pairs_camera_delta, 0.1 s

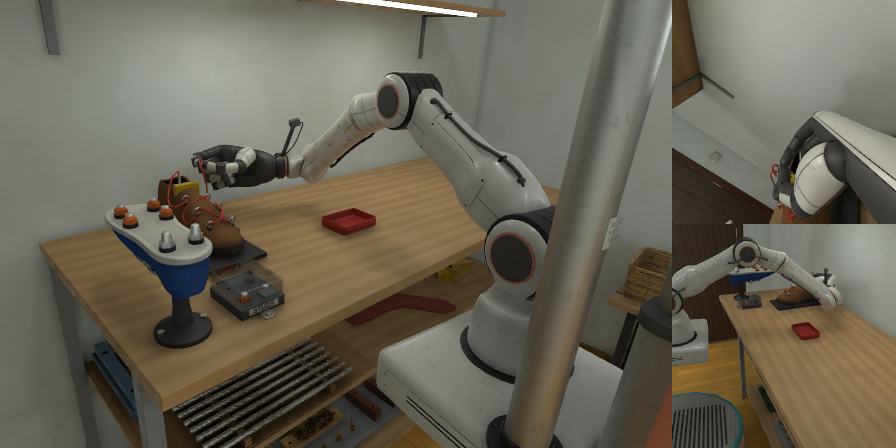R -311 -130 1044, -52 30 -80, -85 -23 47, 0, tips 24 55 154, 26 75 157, 9 64 89, -14 61 80, -31 60 72. Base. Camera 445, 4 -93 -37

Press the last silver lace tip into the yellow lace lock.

position x=-1 y=+1 z=+0 rotation rx=-0.1 ry=+2.3 rz=+0.9 thumb thumb_x=+0 thumb_y=+8 thumb_z=-5 index index_x=+1 index_y=-7 index_z=-4 middle middle_x=+0 middle_y=+0 middle_z=+0 ring ring_x=+0 ring_y=-1 ring_z=+0 little little_x=+1 little_y=+0 little_z=+0 | base forward=+0 left=+0 turn_left=+0.0
